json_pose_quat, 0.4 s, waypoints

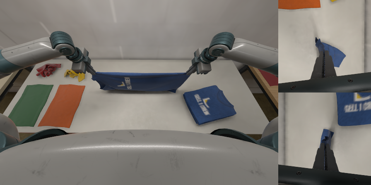R 533 -327 1122, 25 -1 -97, -97 1 -25, 4. L 537 302 1122, 24 0 -97, 97 -1 24, 3. Base. Head 0 62. Camera 120 0 1627, 47 0 -88, 0 -100 0
{"right": {"position": [0.533, -0.327, 1.122], "rotation": [0.086, -0.699, 0.705, -0.091], "gripper": 0.004}, "left": {"position": [0.537, 0.302, 1.122], "rotation": [0.087, 0.704, 0.699, 0.085], "gripper": 0.003}, "base": [0.000, 0.000, 0.000], "head": [0.000, 1.082]}

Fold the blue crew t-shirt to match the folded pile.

{"right": {"position": [0.483, -0.326, 1.070], "rotation": [0.079, -0.700, 0.705, -0.084], "gripper": 0.002}, "left": {"position": [0.487, 0.302, 1.070], "rotation": [0.081, 0.705, 0.700, 0.079], "gripper": 0.002}}
